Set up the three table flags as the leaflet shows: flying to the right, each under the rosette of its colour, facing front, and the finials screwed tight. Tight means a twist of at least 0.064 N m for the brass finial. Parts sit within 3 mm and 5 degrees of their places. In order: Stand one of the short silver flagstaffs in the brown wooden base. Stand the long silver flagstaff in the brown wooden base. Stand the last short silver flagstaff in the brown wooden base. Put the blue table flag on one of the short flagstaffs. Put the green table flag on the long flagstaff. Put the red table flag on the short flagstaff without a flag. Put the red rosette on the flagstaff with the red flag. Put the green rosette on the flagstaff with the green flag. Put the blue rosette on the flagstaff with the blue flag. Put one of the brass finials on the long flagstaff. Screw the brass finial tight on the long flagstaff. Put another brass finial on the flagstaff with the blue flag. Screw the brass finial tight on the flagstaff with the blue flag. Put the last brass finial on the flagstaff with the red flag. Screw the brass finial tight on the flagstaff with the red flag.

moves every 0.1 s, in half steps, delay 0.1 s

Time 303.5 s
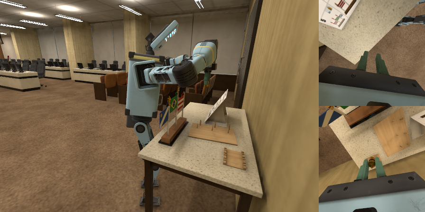C518 R572544485501600500549500587020e532522428 L587565655500600500400500490024e520520691

R475504608500430500500e536442540
R475524612500430500500e545458549
R475530616500432500500e557480561
R475530618500430500500e565492573
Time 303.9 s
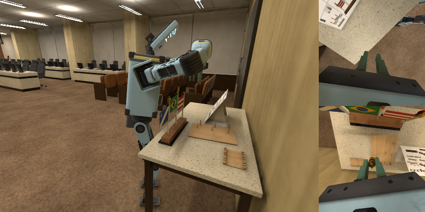C518 R567546505501600499505501600020e539514435 L587565655500600500400500490024e520521691

R475534618502430500500e567498581
R475536618502432502500e567504589
R477534616500432500500e563506599
R475530618500430500500e555508605
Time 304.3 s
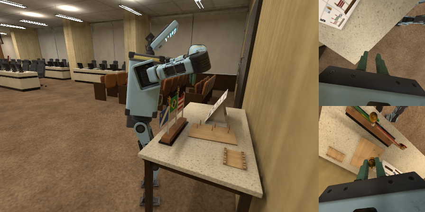C518 R561553530500600500455500589020e553512453 L587565655500600500400500490024e520521691

R473534616500432500500e549514611
R475534610502436500500e539516606
R479534598502442500500
R485534572502456500500
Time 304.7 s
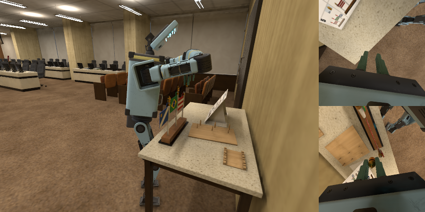C518 R555561554500600499418501557020e563514476 L587565655500600500400500490024e520520691

R494536538502478500500
R498530510502494500500
R500516500
R500506500
